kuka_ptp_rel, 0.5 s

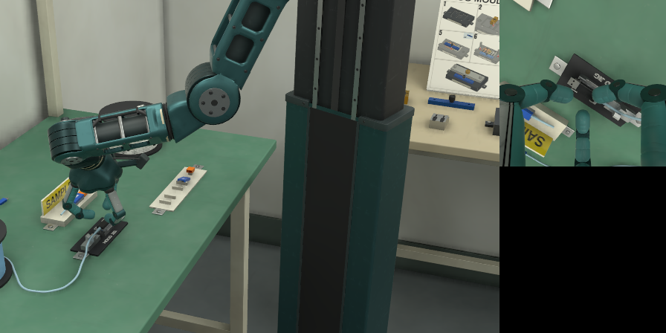R joints 44 17 62 -48 -100 -66, 255 -319 836, -17 -10 -98, 90 38 -20, 27, tips 0 -22 137, 19 11 136, -19 11 137. Torso joints 812. Base. Camera 1117 745 1618, -70 -56 -45, -63 77 2

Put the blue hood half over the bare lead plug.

PTP_REL {A1 6.55, A2 -5.40, A3 11.40, A4 1.01, A5 -1.42, A6 -5.10}
GRIP(36.6)
SET_thumb({thumb_x 0.0, thumb_y -5.1, thumb_z 0.0})
SET_index({index_x 4.3, index_y 2.7, index_z -0.1})
SET_middle({middle_x -3.4, middle_y 2.1, middle_z 0.1})
